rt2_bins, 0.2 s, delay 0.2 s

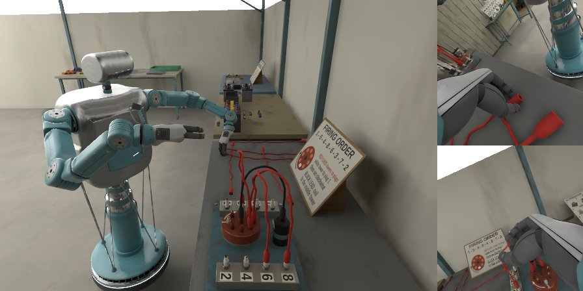R 664 -87 396, 6 95 -32, 99 0 16, 29, tips 15 25 124, 21 69 126, 4 69 125. L 379 498 7, 0 0 -100, -27 96 0, 13, tips 15 -32 124, 21 -58 125, 4 -60 125. Base. Camera 1180 -680 699, -53 74 -41, 82 57 -2

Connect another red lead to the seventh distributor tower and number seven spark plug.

0 128 128 128 128 128 128 178 128 128 128 128 128 128 128 128 128 135 112 144 128 128 141 254 128 131 129 128 127 129 128 127 129 128 128 128
